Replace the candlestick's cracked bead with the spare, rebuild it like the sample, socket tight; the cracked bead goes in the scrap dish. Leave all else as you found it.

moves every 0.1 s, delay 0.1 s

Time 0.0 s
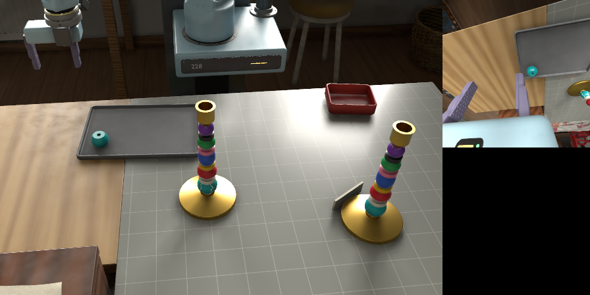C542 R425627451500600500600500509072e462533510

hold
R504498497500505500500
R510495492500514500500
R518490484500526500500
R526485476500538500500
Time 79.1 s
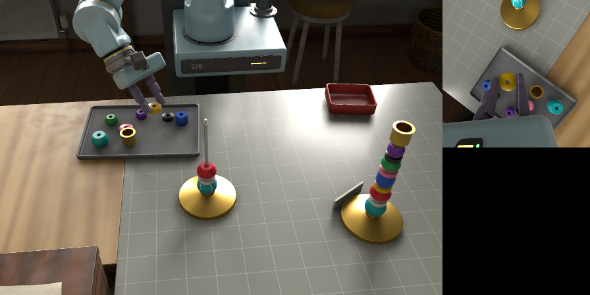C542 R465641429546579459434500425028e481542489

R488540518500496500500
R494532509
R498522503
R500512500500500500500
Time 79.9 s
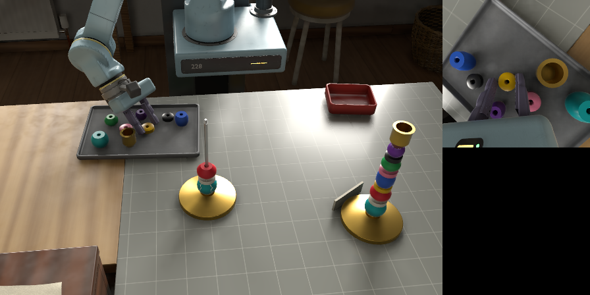C542 R459661437549579462439500420038e471552481

hold
hold
R499491499
R500480496
R506470486500503500500
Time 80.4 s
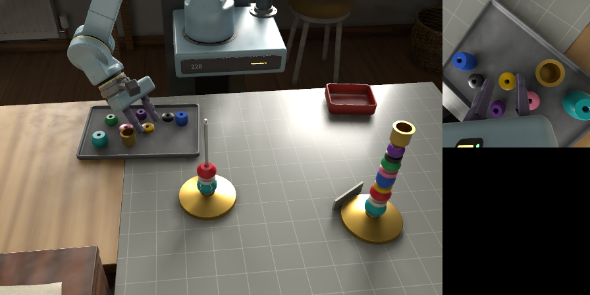C542 R459658437549579462439500420039e471552482

R515467475500506500507
R525474463500508500500
R531481453500511500500
R534485448500512500500
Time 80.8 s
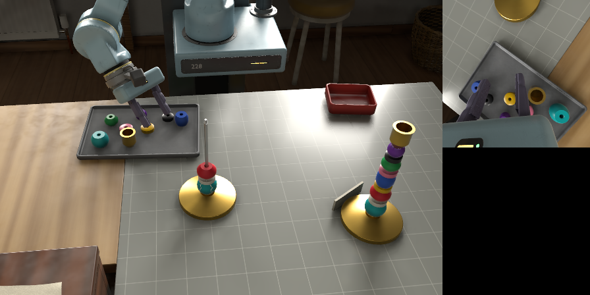C542 R466646424545579458432500427046e480546485

R534485448500512500500e537508490
R534486448500512500500e537510489
R533487452500511500500e533511490
R523489464499509500500
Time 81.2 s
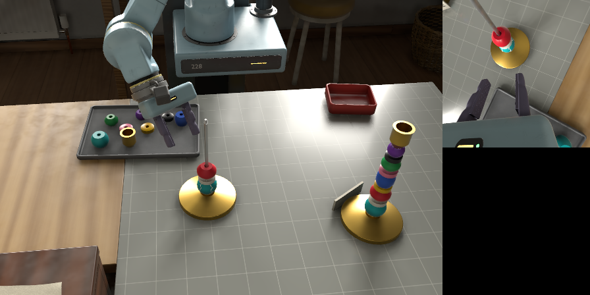C542 R481640401537579451420501440046e496549481

R515493476499506500500
R506497489
hold
hold
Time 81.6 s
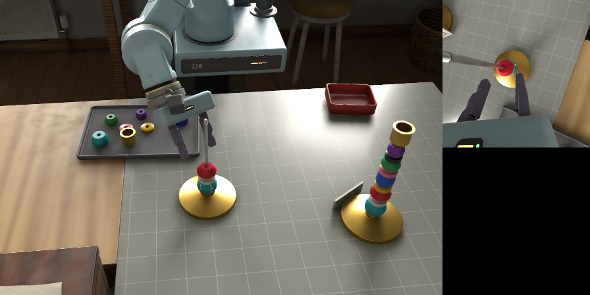C542 R487637392534579448416500446046e503552478

R500500500
R501502499
R505510494
R509518489500501501500
R509520489
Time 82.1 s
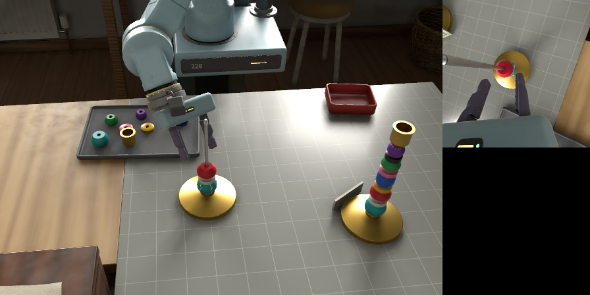C542 R488639391534578448416500446046e503553477

R508515492
R505509496
R504504499
hold
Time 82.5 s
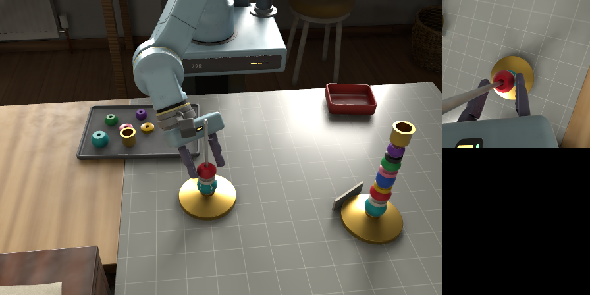C542 R491645387533579448415500447046e505558473

hold
R500500500500500500460
R500500500500500500460
R500500500500500500460
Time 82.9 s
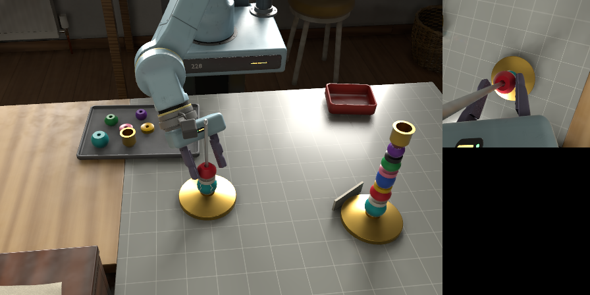C542 R491646387533579448415500447046e506558473

R500500500500500500463
hold
hold
hold
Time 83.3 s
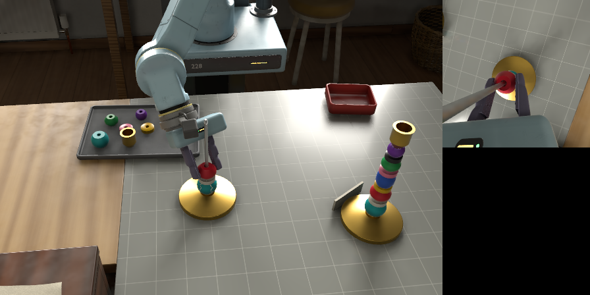C542 R492646387533579448416500446034e506558473

hold
R498491499
R498478499
R499461499500500500500
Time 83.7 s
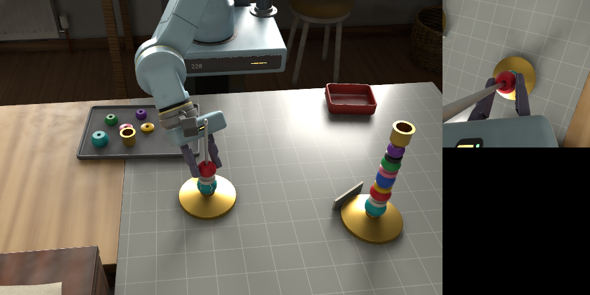C542 R492643387533579448416500446034e506558474

R499449499
R499442500
R499444500
R500457499
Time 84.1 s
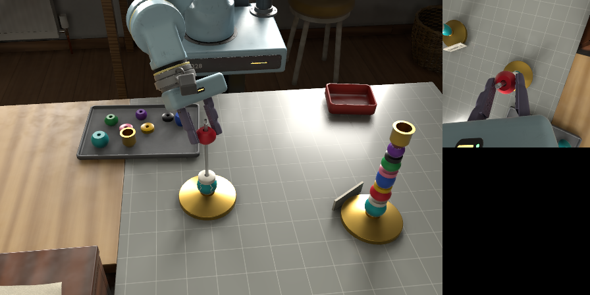C542 R492622388533579448416500446034e507549481

R500471499
R500485500
hold
R500500500
